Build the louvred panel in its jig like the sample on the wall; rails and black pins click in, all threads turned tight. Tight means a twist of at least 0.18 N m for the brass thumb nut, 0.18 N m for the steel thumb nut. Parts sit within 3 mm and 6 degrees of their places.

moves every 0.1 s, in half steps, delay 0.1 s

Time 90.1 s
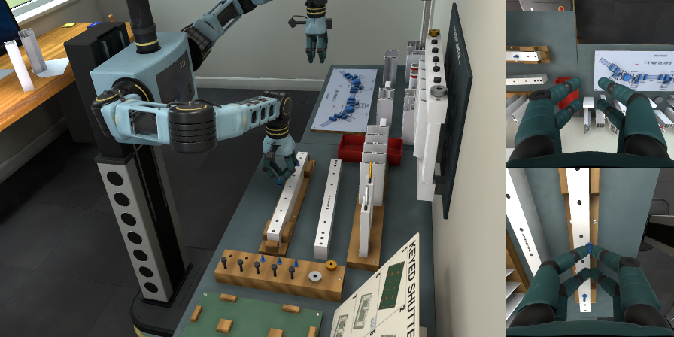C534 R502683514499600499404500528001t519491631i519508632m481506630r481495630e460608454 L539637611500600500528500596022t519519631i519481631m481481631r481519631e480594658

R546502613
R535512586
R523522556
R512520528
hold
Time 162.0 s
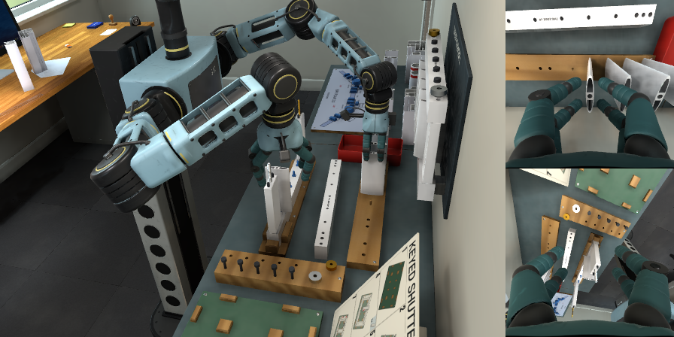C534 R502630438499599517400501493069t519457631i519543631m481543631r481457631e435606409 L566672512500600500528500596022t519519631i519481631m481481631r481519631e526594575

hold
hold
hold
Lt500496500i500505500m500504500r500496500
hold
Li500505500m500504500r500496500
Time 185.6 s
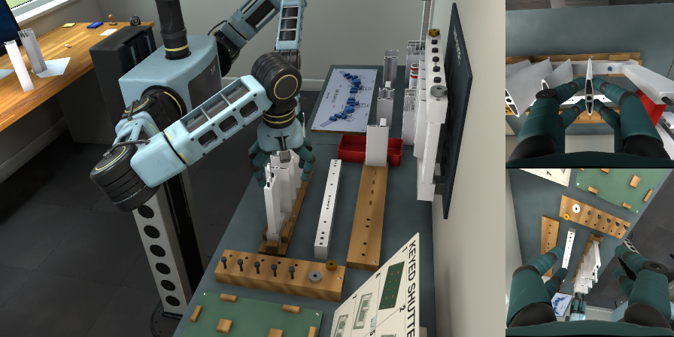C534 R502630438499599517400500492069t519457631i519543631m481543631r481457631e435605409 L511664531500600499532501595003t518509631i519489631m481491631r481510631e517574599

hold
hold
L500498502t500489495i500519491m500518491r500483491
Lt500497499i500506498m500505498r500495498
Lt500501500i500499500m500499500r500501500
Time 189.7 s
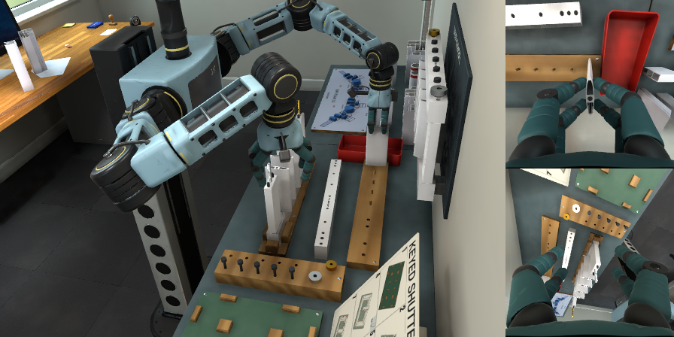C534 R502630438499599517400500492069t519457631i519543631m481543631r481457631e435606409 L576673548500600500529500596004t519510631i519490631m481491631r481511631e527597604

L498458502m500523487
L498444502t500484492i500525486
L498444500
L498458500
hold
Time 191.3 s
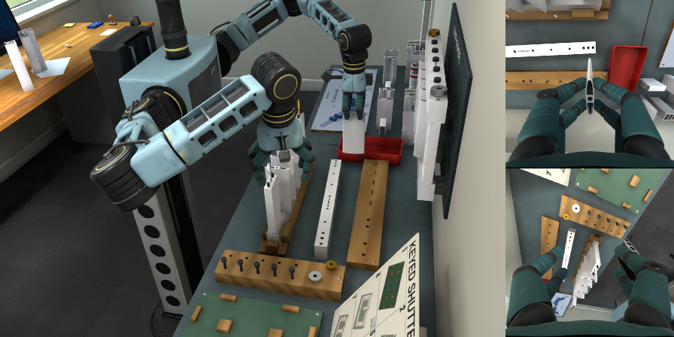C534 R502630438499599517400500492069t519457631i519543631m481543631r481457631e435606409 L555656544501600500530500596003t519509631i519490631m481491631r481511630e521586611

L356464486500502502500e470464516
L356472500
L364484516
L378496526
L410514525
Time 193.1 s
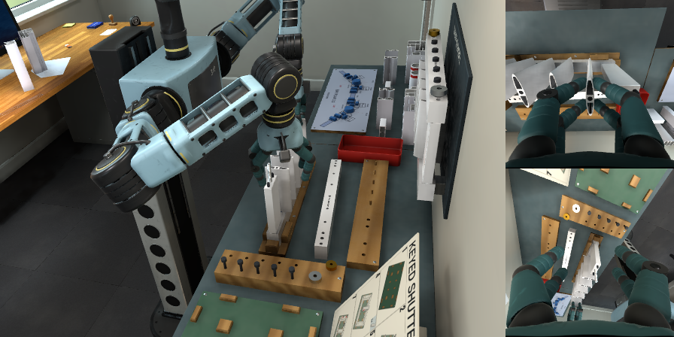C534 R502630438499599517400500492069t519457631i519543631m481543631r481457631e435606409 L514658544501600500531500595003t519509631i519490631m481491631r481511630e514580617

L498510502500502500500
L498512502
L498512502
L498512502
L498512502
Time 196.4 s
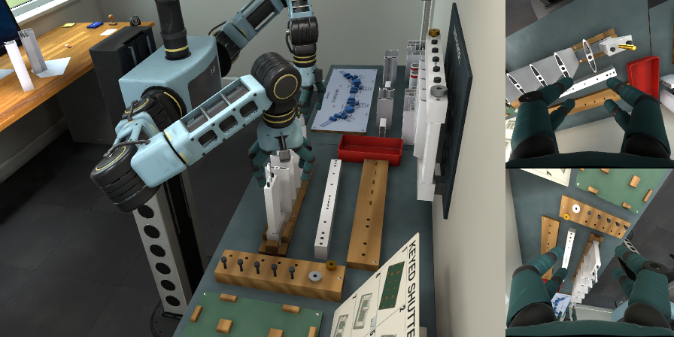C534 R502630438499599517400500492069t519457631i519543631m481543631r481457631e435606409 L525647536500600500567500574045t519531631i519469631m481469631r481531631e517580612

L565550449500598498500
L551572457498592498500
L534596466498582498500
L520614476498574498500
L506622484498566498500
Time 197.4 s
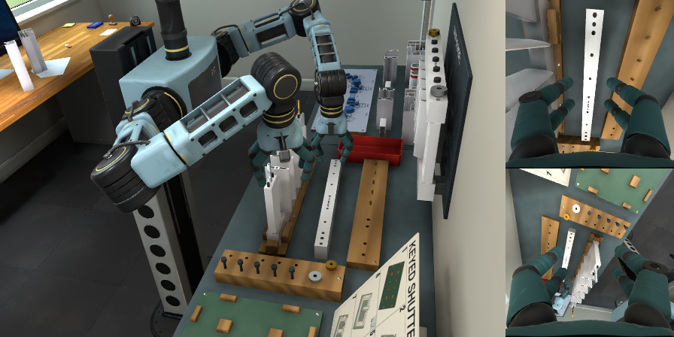C534 R502630438499599517400501492069t519457631i519543631m481543631r481457631e435606409 L538679523500600500598500479045t519531631i519469631m481469631r481531631e529599595

L498506502500502500500
hold
L498500502
L498502502
L500518502
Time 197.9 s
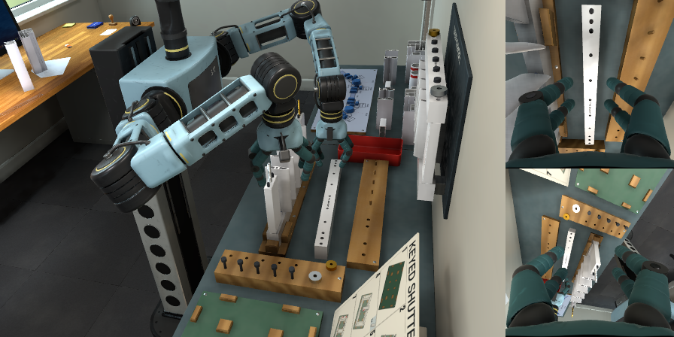C534 R502630438499599517400501492069t519457631i519543631m481543631r481457631e435606409 L538681523500600500597500476045t519531631i519469631m481469631r481531631e529600595

L500540504e504512490
L500562504
L500576504
L500578502
L500570502
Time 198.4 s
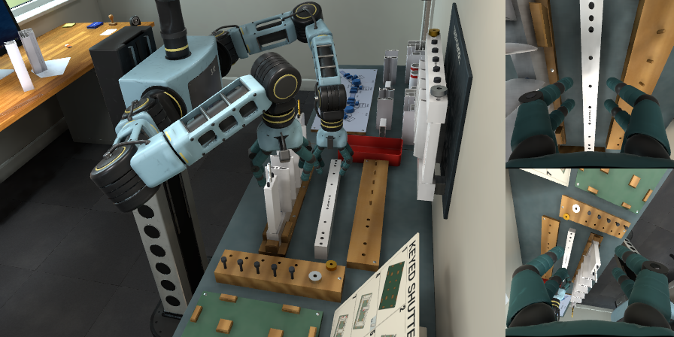C534 R502630438499599517400500493069t519457631i519543631m481543631r481457631e435606409 L538689523499600500597501476045t519531631i519469631m481469631r481531631e530603592

L498560502
L498550504
L498534504
hold
hold
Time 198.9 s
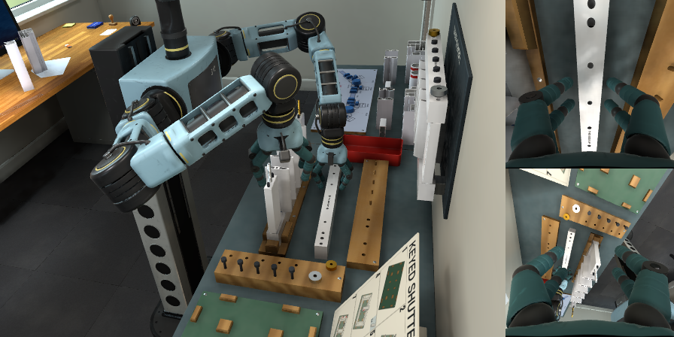C534 R502630438499599517400501492069t519457631i519543631m481543631r481457631e435606409 L538702523499600500597501476045t519531631i519469631m481469631r481531631e531610590

hold
hold
Lt500489500i500511500m500511500r500489500
L500498502500502498500t500489498i500517496m500517496r500484497
Lt500497500i500504500m500504500r500497500
Lt500501500i500501500m500501500r500500501
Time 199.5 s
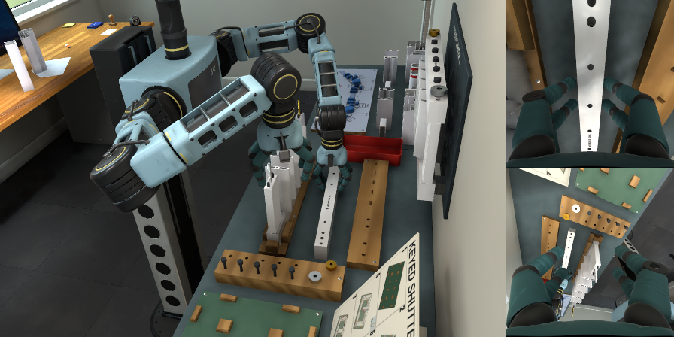C534 R502630438499599517400501493069t519457631i519543631m481543631r481457631e435606409 L538702523500600500597500476030t519523631i519477631m481477631r481524631e531610590

Lt500483495i500524491m500524491r500475491
Lt500467483i500546471m500545471r500454471
Lt500460474i500553453m500552454r500446453
Lt500463477i500551457m500550458r500449457
Lt500465480i500550459m500549460r500451461
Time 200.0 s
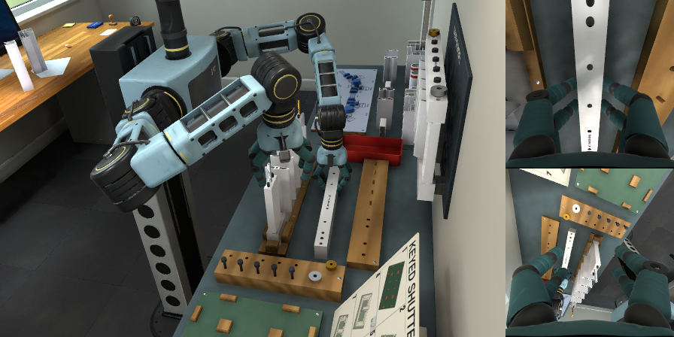C534 R502630438499599517400500492069t519457631i519543631m481543631r481457631e435606409 L539702523500600500597500475024t519520629i519479630m481480630r481520630e531610590

L498496502t500466481i500549461m500548462r500452462
Lt500467481i500548462m500548463r500452463
L498492502i500548463r500453464
L498474502t499468482i500548464m500548464r500453465
L498452502
L500430502
L500414506498500500500
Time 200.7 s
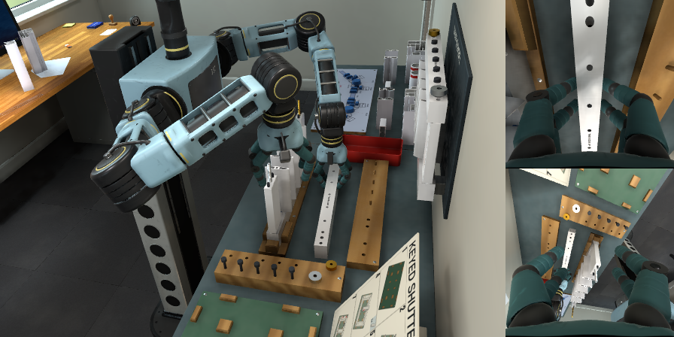C534 R502630438499599517400500492069t519457631i519543631m481543631r481457631e435606409 L538699523500600501597500475024t518520629i519479630m481480630r481520630e531608590

L502392510
L502376514498502502500
L502364516498504502500e481440536
L502360518
L496358520500504502500
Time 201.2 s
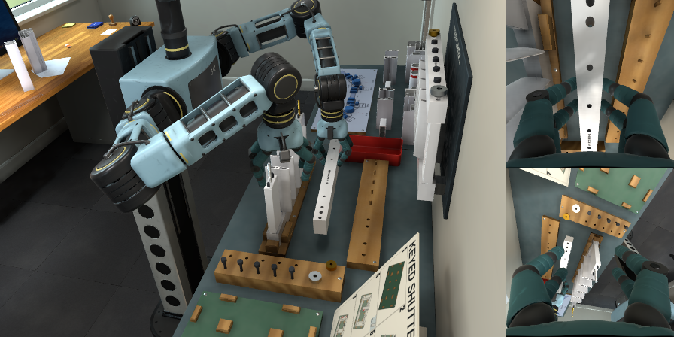C534 R502630438499599517400500492069t519457631i519543631m481543631r481457631e435606409 L539678524500600500597500475024t518520629i519479630m481479630r481520630e529599597

L490362524500504502500
L482370528
L474380530
L468388534
L462396533
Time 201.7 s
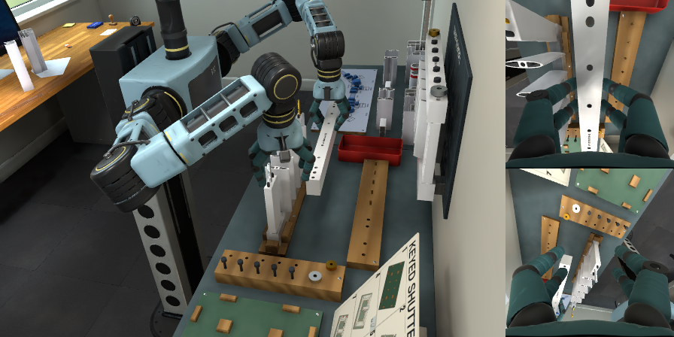C534 R502630438499599517400500492069t519457631i519543631m481543631r481457631e435606409 L537652529500600500596500473024t518520629i519479630m481479630r481520630e524588604

L462412531e474470532
L468430526e478474524
L478456518
hold
hold
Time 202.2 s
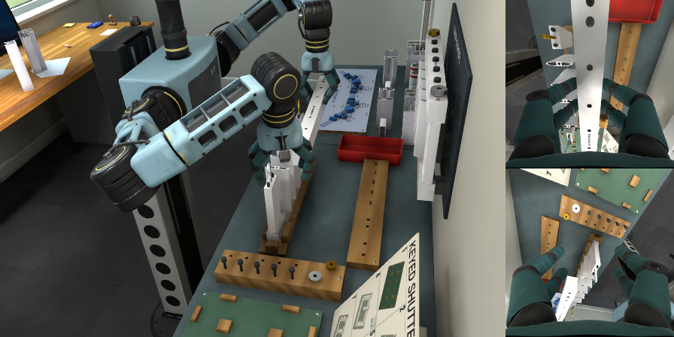C534 R502630438499599517400500492069t519457631i519543631m481543631r481457631e435606409 L531635534500600500596500472024t518520629i519479630m481479630r481520630e519582610

Lt501468483i500548463m500547464r500454466
hold
hold
L472498502496502502500
L446498499
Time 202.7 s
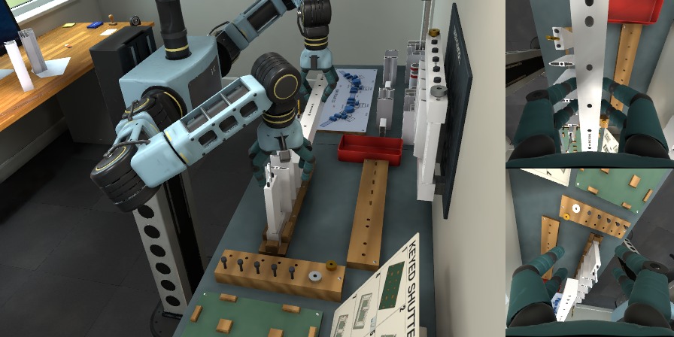C534 R502630438499599517400500492069t519457631i519543631m481543631r481457631e435606409 L530635535499600501596501472024t519520629i519479630m481480630r481520630e519582610

L418498499494502502500
L406500497494500502500
L414508499
L434516499496500504500t499469484i500547464
L462514501
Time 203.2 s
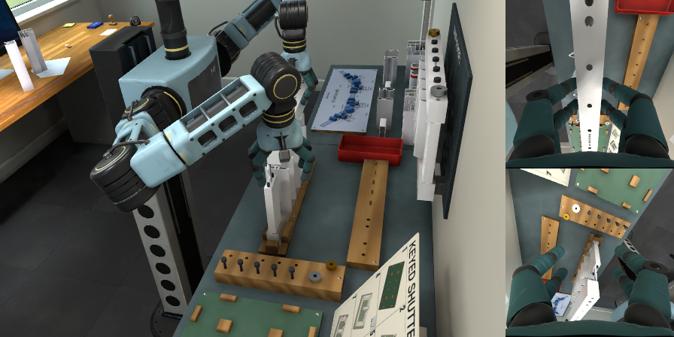C534 R502630438499599517400501492069t519457631i519543631m481543631r481457631e435606409 L515636534499600498596500472024t519520629i519479630m481480630r481520630e517580611

L482508502
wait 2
Li500548463
hold
L498500502
L498504502
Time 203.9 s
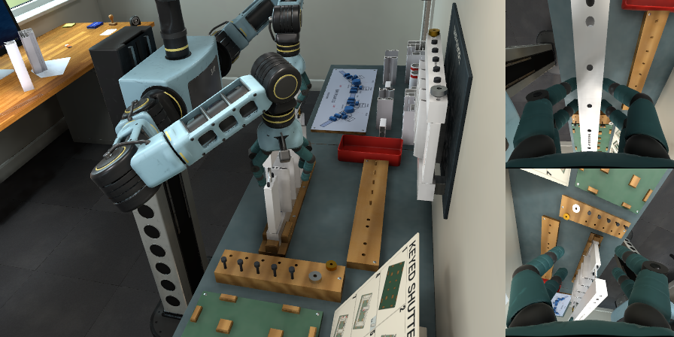C534 R502630438499599517400500492069t519457631i519543631m481543631r481457631e435606409 L512637534498600498596502472024t518520629i519480630m481480630r481520630e518581611

L498508502
L498510502
L498510502
L498510502
L498508502
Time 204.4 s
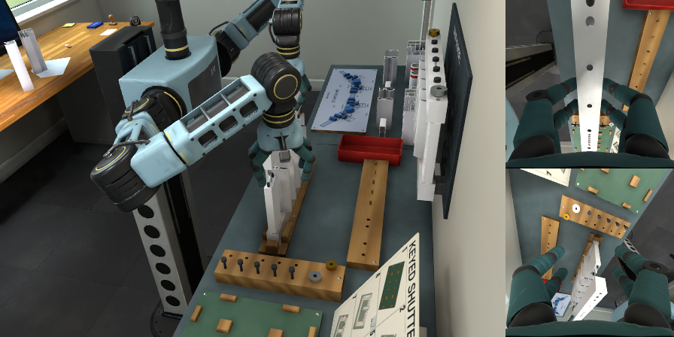C534 R502630438499599517400500492069t519457631i519543631m481543631r481457631e435606409 L512639534498600498596502472024t518520629i519480630m481480630r481520630e518581611

hold
hold
hold
hold
L498506502498500498500
L498516502e500500498
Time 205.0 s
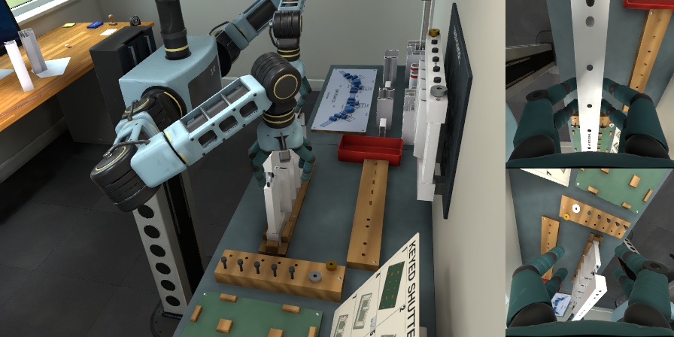C534 R502630438499599517400500492069t519457631i519543631m481543631r481457631e435606409 L512640534498600498596502472024t518520629i519480630m481480630r481520630e518582611

L498524502e500502496
L498526502
L498528502
L498528502
L498530502
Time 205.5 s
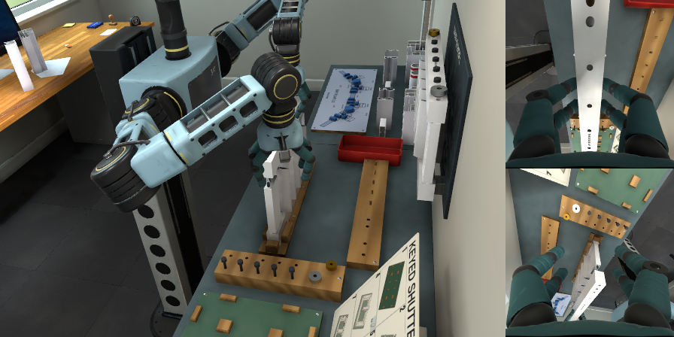C534 R502630438499599517400500492069t519457631i519543631m481543631r481457631e435606409 L512645534498600498596501472024t518520629i519480630m481480630r481520630e519582611

L498530502
L498530502
L498528502
hold
L498510502
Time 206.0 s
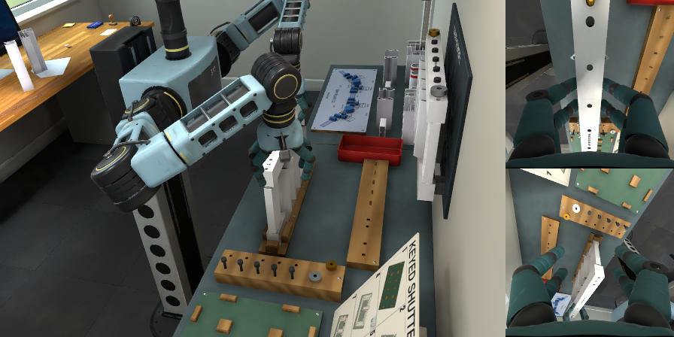C534 R502630438499599517400500492069t519457631i519543631m481543631r481457631e435606409 L512652534498600498596501472024t518520629i519480630m481480630r481520630e520584610

Lm500548463r500453465
hold
hold
R492522500498506500500t500512500i500488500m500488500r500511500 L498506502500500500500t500483494i500529486m500529486r500472487
R484548496494512500500 L498504502t500501500i500501500m500500499r500501500
R474582492490520502500t500512500i500488500m500488500r500511500 Lt500502500i500498500m500498500r500502500
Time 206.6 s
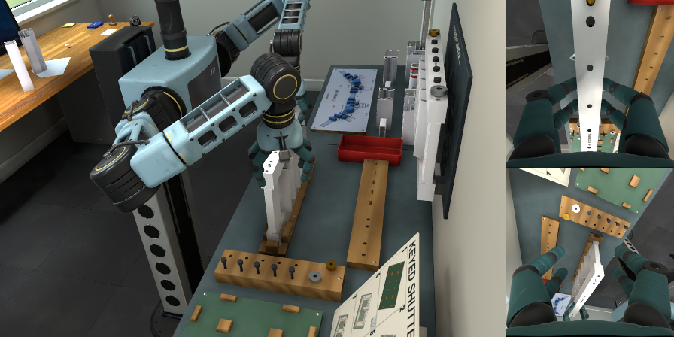C534 R502630438499599517400501493066t519459631i519541631m481541631r481459631e435606409 L512652534499600498596501472025t518521629i519480630m481479630r481521630e520584610

R466604488488526502500t500512500i500488500m500488500r500512500 Lt500504500i500496500m500496500r500504500
R462620485486530502500t500511500i500488500m500488500r500512500 Lt500509500i500490500m500490500r500510500
R458628485484532502500t500505499i500492498m500492498r500508498 L500496504t500511501i500488500m500488500r500511500
R456632485484532502500t500518494i500471489m500471489r500529489 L498472504t500507501i500492500m500492500r500508500
R458630487484530502500t500506498i500490497m500491497r500510497 L500446506r500503500
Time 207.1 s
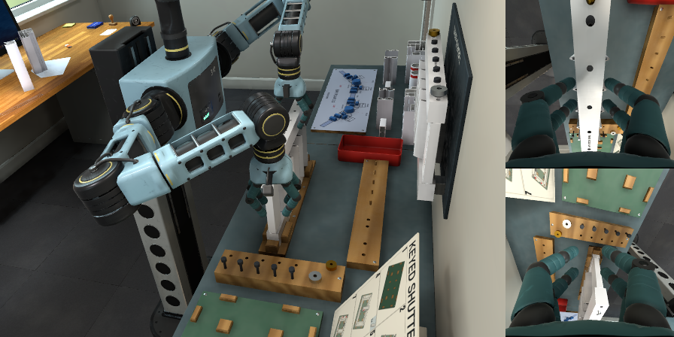C534 R496651435500600509401499511029t519478631i519523631m481523631r481476631e425612408 L512653534499600498596501472043t518530630i519471631m481471630r481530631e520585610

R464626489488526502500t500517494i500475489m500476490r500525489 L512426520m500499501
R472618492490520500500t500492504i500512505m500512505r500489505 L529420542
R482600496494512500500 L553430571i500500501
R490578500i500516506 L571446595e467522584
R496548502t500496501m500507502r500493502 L580460611502500500500e463532587
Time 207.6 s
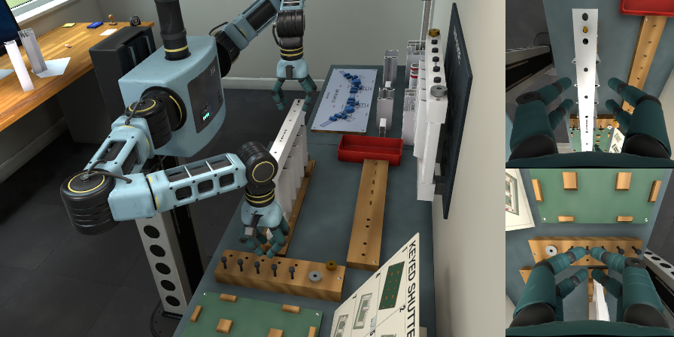C534 R490676432500600501404500527013t519483630i519513629m481514629r481486629e417617409 L516640538499600497596500472050t518533631i519467631m481467631r481533631e517583617

R498524502 L584466619e461536583
R498508502 L586466619
L586466619504500498500
L588468619
L586468619
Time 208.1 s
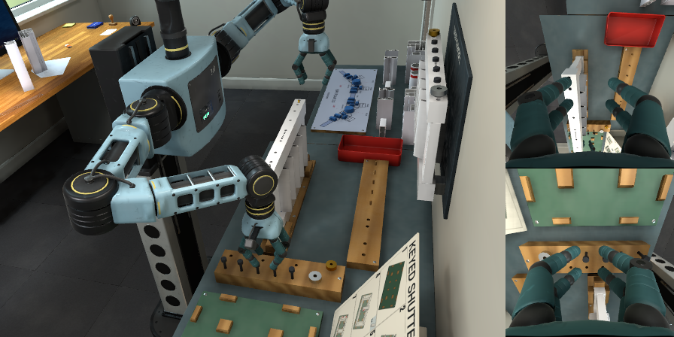C534 R489683432500600500404500528024t519480631i519520631m481520631r481480631e417617409 L533632561498600497596501472050t518533631i519467631m481467631r481533631e509591633

L586468621
L586468621
L584468617504500496500e486510516
L580470611e492504508
L569474595e496498502
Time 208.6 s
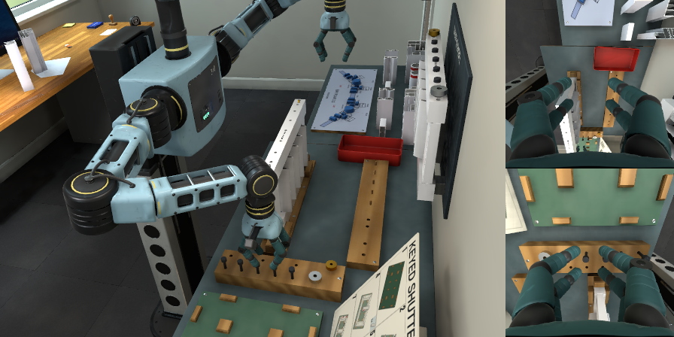C534 R489683432500600500404500528025t519480631i519520631m481520631r481480631e417617409 L551626584499600498596501471050t518533631i519467631m481467631r481533631e505596640

L553480575
L533488546
L516494524
hold
hold
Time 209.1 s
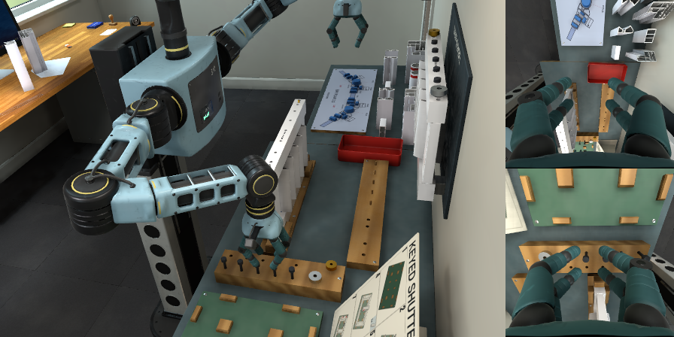C534 R489682432500600500404500528025t519480631i519520631m481520631r481480631e417617409 L561622598500600499596500471050t518533631i519467631m481467631r481533631e504596641

hold
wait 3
R498500498 L498498498
hold
hold
hold
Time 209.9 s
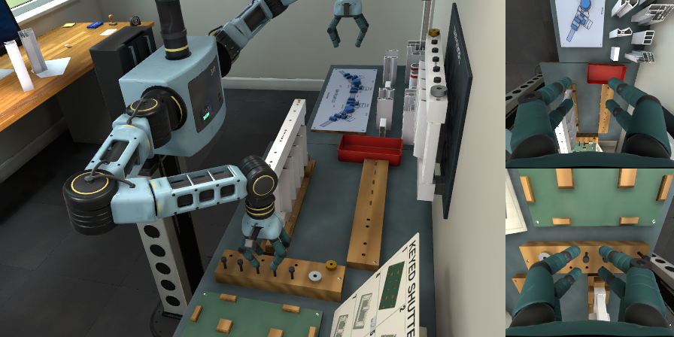C534 R489683432500600500404500528025t519480631i519520631m481520631r481480631e417617409 L561622598500600500596500471050t518533631i519467631m481467631r481533631e504596640

hold
B496501500
B485505500
B470510500
B458514500
B451516500
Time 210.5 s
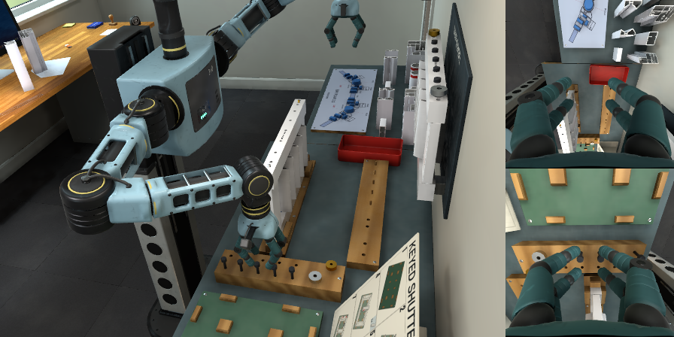C534 R485683435499600500404499528025t519480631i519520631m481520631r481480631e411617413 L557622600500600500596500471050t518533631i519467631m481467631r481533631e499596644

B451516500
B458514500
B472510500
B488504500
hold
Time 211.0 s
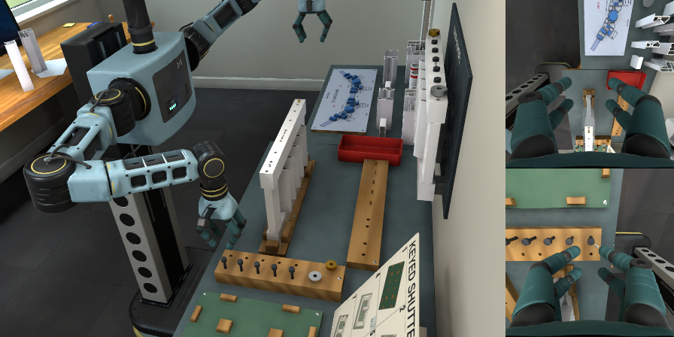C534 R464682450500600499404501528025t519480631i519520631m481520631r481480631e392617426 L535621616501600499596499471050t518533631i519467631m481467631r481533631e480596658

hold
hold
hold
hold
hold
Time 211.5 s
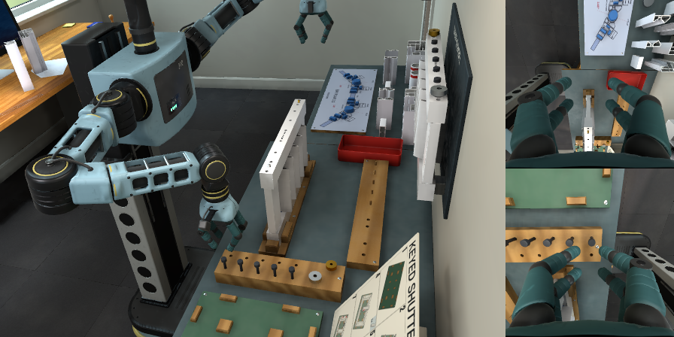C534 R465683450500600500404500528025t519480631i519520631m481520631r481480631e392617427 L537622615500600500596500471050t518533631i519467631m481467631r481533631e479596658

hold
hold
hold
hold
R496522504
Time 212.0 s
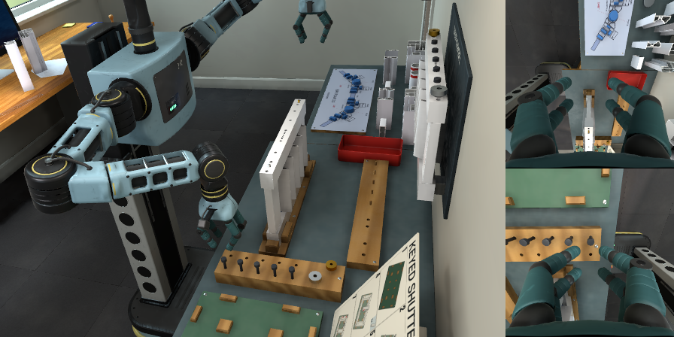C534 R464683450500600500404500528025t519480631i519520631m481520631r481480631e392617427 L536622615500600500596500471050t518533631i519467631m481467631r481533631e479596658

R496546508
R496562506
R498562504
R496544502
R498524502
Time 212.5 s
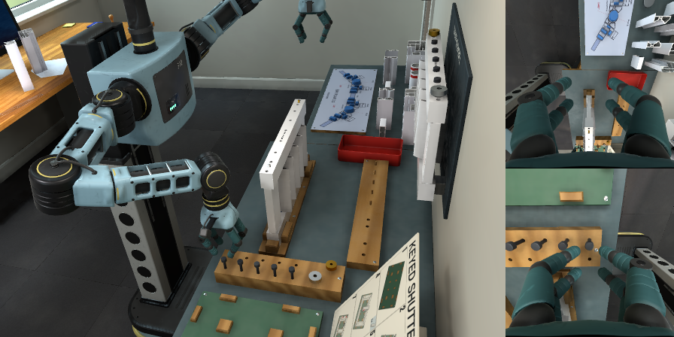C534 R464691451500600500404500528025t519480631i519520631m481520631r481480631e394618426 L536622616500600500596500471050t518533631i519467631m481467631r481533631e479596658

hold
hold
R498500500
hold
R498500500t500505500i500496500m500496500r500505500
R500502500
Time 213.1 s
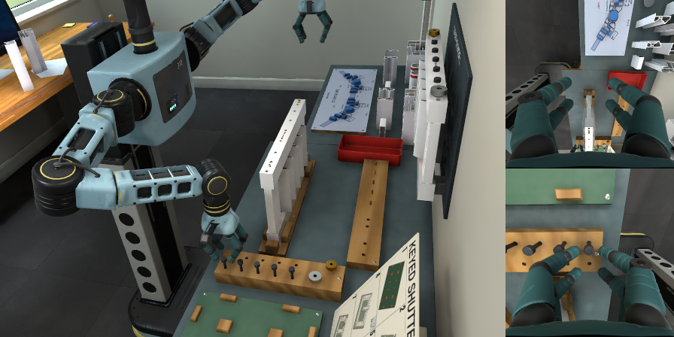C534 R464694451500600500404500528024t519480631i519520631m481520631r481480631e394619426 L536622616500600500596500471050t518533631i519467631m481467631r481533631e479596658

R500502498t500505500i500496500m500496500r500505500
Rt500505500i500496500m500496500r500505500
Rt500503500i500496500m500496500
Rt500504498i500495498m500495498r500505498
Rt500509496i500487495m500488495r500513495
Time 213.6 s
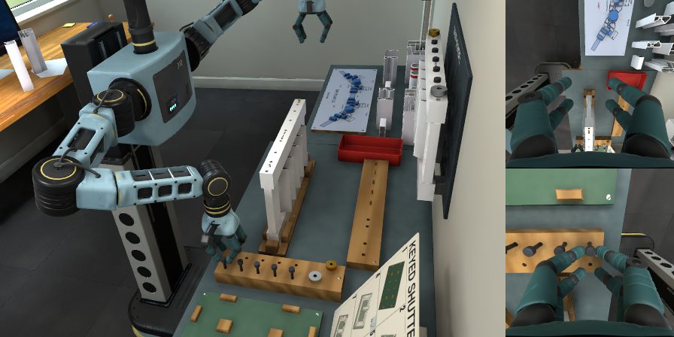C534 R464694450500600500404500528012t519487631i519515631m481514631r481487631e394619426 L536622616500600500596500471050t518533631i519467631m481467631r481533631e479596658

Rt500514494i500480491m500481492r500519491
R498488502t500514494i500479490m500483492r500518491
R498468502
R498442500t500510496i500483493m500491496r500509496
R498416500t500505499i500491497m500498500r500502500
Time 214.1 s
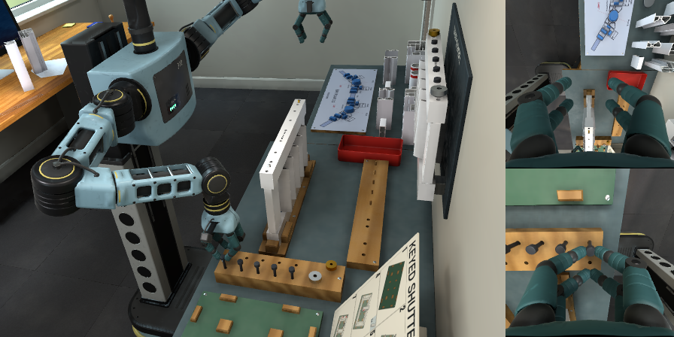C534 R464692451500600500404500528008t519489630i519513630m481506628r481495628e394619426 L536622616500600500596500471050t518533631i519467631m481467631r481533631e479596658

R504394502t500504499i500492497m500500501r500501500
R510380506t500505498i500491497m500498499r500502499
R522370512m500498499
R536366521t500505498i500492497m500499499r500501499
R548366527
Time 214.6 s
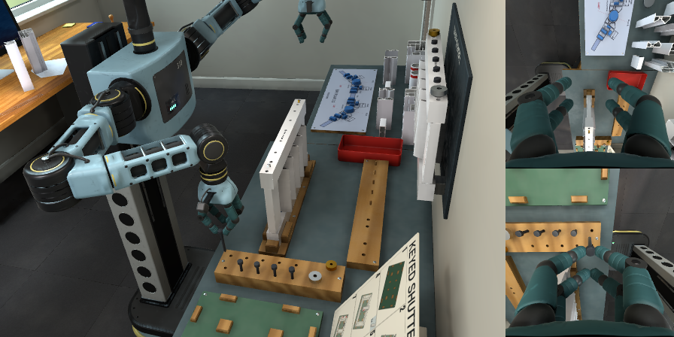C534 R466670452501600500404501528009t519488630i519514631m481507629r481494629e393616426 L536622616500600500596500471050t518533631i519467631m481467631r481533631e479596658

R554366529e584466499
R556366531i500490496m500497499r500503499
R556364531t500506498i500489496r500504499
R555368539m500496499
R559376549
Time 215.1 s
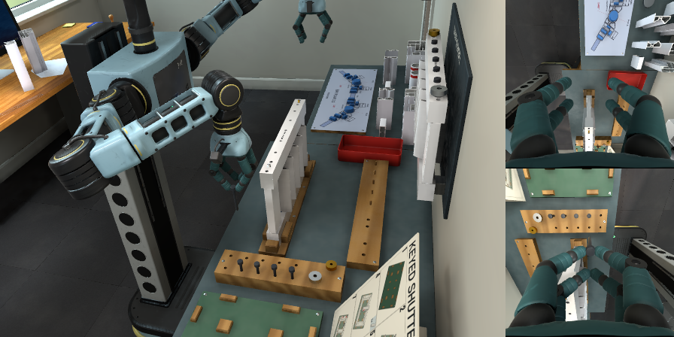C534 R477643457500600500404500528009t519488631i519514631m481507628r481494629e408610426 L536622616500600500596500471050t518533631i519467631m481467631r481533631e479596658

R563396569i500491497m500497499r500502499e600436535
R567426595t500505498i500492497m500499499r500501499e597430545
R566456615t500504499i500494498m500501500r500499500e593430553
R564478627t500503499i500495498m500502500r500499500e595444561
R560492627e591458565
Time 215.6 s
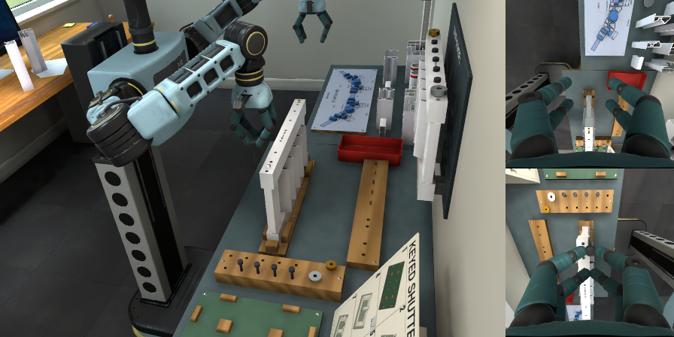C534 R491626473499600500404500528010t519488631i519514631m481508629r481493629e428598433 L536622616500600500596500471050t518533631i519467631m481467631r481533631e479596658

R556498623i500494498e589470569
R549508605t500505498i500492497m500498499r500502499e573482561
R535520577i500491497m500497499r500503499
R519524546
R508518522t500506498i500489496m500496499r500504499
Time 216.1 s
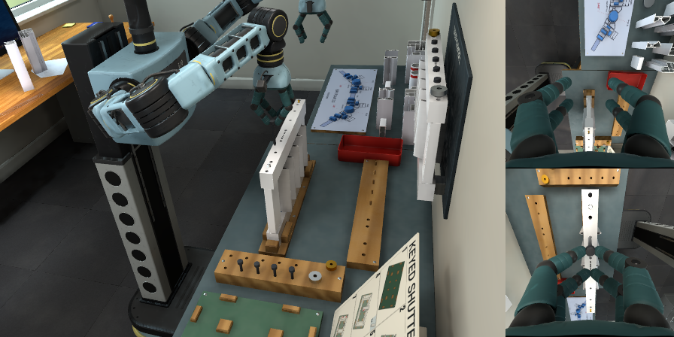C534 R501628494499600499404500528009t519488631i519514631m481508628r481494628e444592445 L536622616500600500596500471050t518533631i519467631m481467631r481533631e479596658

Rt500505498i500491496m500498499r500502499
Rt500503499i500495498m500501501r500498501
Rm500502501
hold
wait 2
R496500496
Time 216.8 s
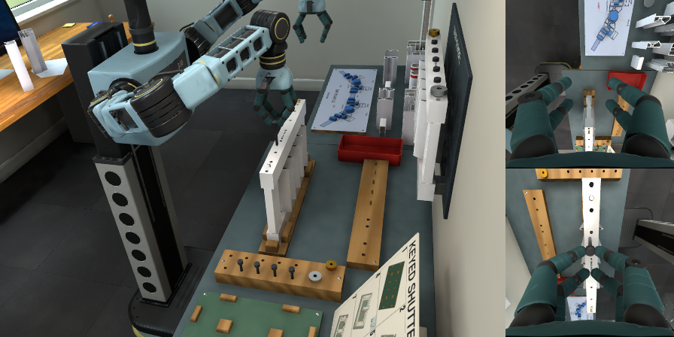C534 R502629496500600500404500528010t519488631i519514631m481509629r481492629e446592447 L536622616500600500596500471050t518533631i519467631m481467631r481533631e479596658

hold
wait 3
R496500498
R494504496
R492506494
R492510492502500500500
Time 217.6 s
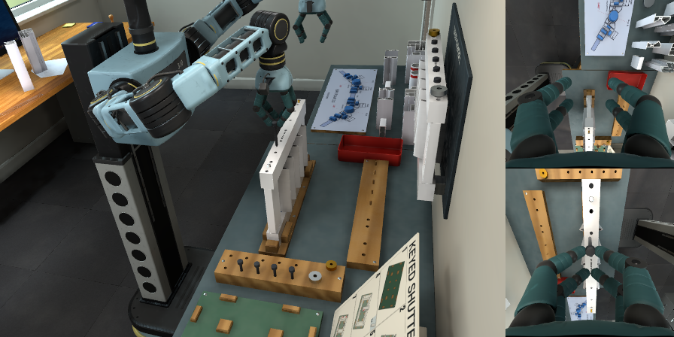C534 R502630496500600500404500528010t519488631i519514631m481509629r481492629e446592446 L536622616500600500596500471050t518533631i519467631m481467631r481533631e479596658

R492510494
R492510494
R494510496
R496512496
R496514498
